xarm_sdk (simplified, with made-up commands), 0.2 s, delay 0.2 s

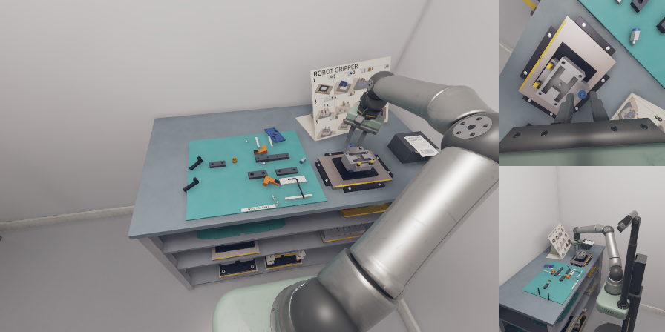R 538 -338 124, 0 0 -100, 71 70 0, 28. Base. Head -9 49. Camera 10 138 660, 65 -10 -75, -15 -99 0
arm.set_servo_cartesian([538.1, -338.2, 124.3, 179.8, -0.1, 134.8])
arm.set_gripper_position(214)
base.move(0.0, 0.0, 0.0)
head.move(-8.7, 48.7)

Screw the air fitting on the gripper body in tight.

arm.set_servo_cartesian([538.3, -337.5, 120.1, 180.1, 0.0, 134.8])
base.move(0.0, 0.1, 0.0)
head.move(-8.8, 48.7)
